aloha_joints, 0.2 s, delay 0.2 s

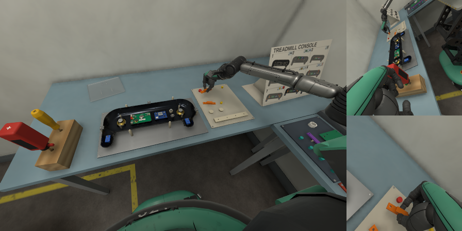R joints 74 63 -83 84 69 -41 19, 596 -350 64, 1 -1 -100, 99 16 1, 0, tips 15 35 124, 16 56 125, 7 44 65, -10 41 58, -21 41 52. L joints 43 108 -45 98 141 -78 -87, 342 459 223, -1 0 -100, -26 97 0, 16, tips 17 -25 107, 17 -68 108, 6 -43 74, -10 -41 66, -21 -39 59. Torso joints 274. Base. Head -15 47. Camera 117 -21 515, 59 -17 -79, -25 -97 2
[0.746, 1.893, -0.793, 1.706, 2.464, -1.363, -1.524, 0.16, 0.017, -0.025, 0.107, 0.017, -0.068, 0.108, 0.006, -0.043, 0.074, -0.010, -0.041, 0.066, -0.021, -0.039, 0.059, 1.289, 1.106, -1.441, 1.474, 1.212, -0.715, 0.328, 0.00, 0.015, 0.035, 0.124, 0.016, 0.056, 0.125, 0.007, 0.044, 0.065, -0.010, 0.041, 0.058, -0.021, 0.041, 0.052, 0.274, 0.000, 0.000, 0.000, -0.258, 0.815]

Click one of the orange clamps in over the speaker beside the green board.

[0.744, 1.891, -0.795, 1.706, 2.462, -1.361, -1.525, 0.16, 0.017, -0.025, 0.107, 0.017, -0.068, 0.108, 0.006, -0.043, 0.074, -0.010, -0.041, 0.066, -0.021, -0.039, 0.059, 1.351, 1.065, -1.432, 1.597, 1.278, -0.812, 0.209, 0.00, 0.017, 0.051, 0.117, 0.019, 0.039, 0.118, 0.007, 0.045, 0.063, -0.010, 0.042, 0.057, -0.022, 0.042, 0.051, 0.275, 0.000, 0.000, 0.000, -0.258, 0.815]
